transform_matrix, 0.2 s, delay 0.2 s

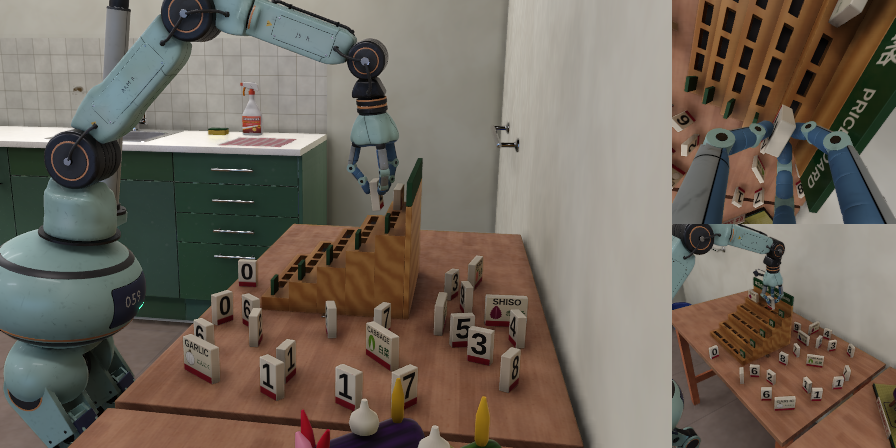R 584 51 1071, 9 9 -99, 99 -12 8, 18, tips 0 -22 147, 13 8 147, -12 8 146. Base. Camera 754 -1328 1333, -18 95 -24, 98 18 0
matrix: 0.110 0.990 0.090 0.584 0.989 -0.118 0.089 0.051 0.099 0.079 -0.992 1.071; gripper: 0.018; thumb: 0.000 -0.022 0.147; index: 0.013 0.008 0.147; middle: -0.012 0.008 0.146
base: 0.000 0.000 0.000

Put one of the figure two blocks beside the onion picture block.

matrix: 0.045 0.992 0.118 0.605 0.991 -0.060 0.122 0.143 0.128 0.111 -0.986 1.071; gripper: 0.003; thumb: 0.000 -0.017 0.145; index: 0.013 0.007 0.147; middle: -0.006 0.002 0.143
